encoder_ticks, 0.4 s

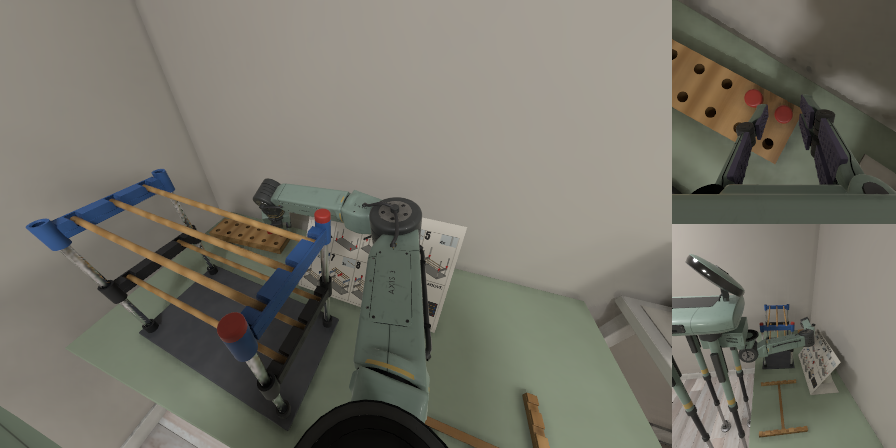R joints 0 97 -100 83 -107 64 58, 771 447 77, 42 26 -87, 52 -85 0, 41. Torso joints 605. Base. Camera 236 29 624, 72 26 -64, 34 -94 0
2049,3149,915,2998,827,2773,2713,41,605,0,0,2048

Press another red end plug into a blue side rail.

2045,3132,900,2994,807,2758,2723,41,605,0,0,2048
